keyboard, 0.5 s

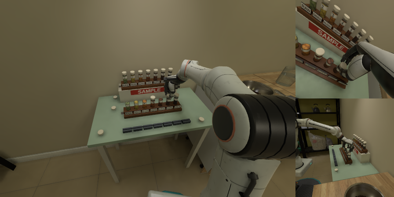R 155 491 661, -1 100 2, -18 -2 98, 25, tips 21 44 176, 34 90 178, 9 90 177, -14 61 80, -31 59 72. Base. Head 7 38. Camera 614, 0 62 78, 100 0 0

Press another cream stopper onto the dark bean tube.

> f11 x15
